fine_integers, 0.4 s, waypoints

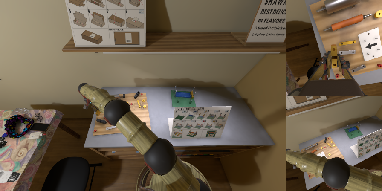R 431 709 109, 1 1 -100, 6 -100 -1, 20. Base. Camera 50 220 931, 60 13 -79, 22 -98 1
43052,70950,10917,-31312,-915,-113,1968,0,0,0

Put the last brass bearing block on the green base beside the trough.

51390,57506,14636,-31430,-1205,-256,17,21,0,1
